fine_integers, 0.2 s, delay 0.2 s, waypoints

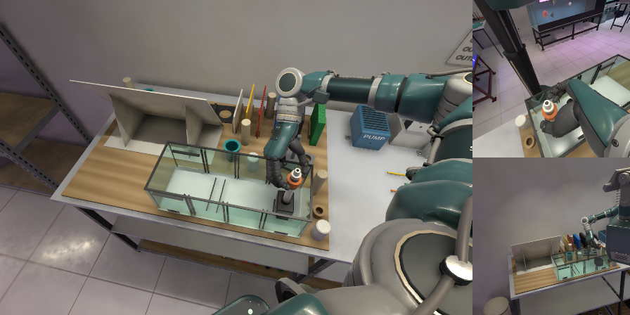R 312 -307 199, -63 -17 -76, -11 99 -13, 49, tips 15 15 124, 24 79 125, 7 79 125, -10 40 66, -21 39 60. Base. Head -28 54. Camera 117 -40 703, 51 -27 -82, -47 -88 0
31204,-30675,19856,808,-24362,2064,4937,1462,1477,12430,2396,7912,12496,653,7916,12491,-965,4047,6576,-2135,3943,5966,0,0,0,-4902,9494

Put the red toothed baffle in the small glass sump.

31996,-31026,27164,-979,-24386,1283,2758,1465,2725,12431,2395,6679,12496,653,6779,12491,-971,4104,6537,-2117,3944,5978,27,26,1,-5070,9466
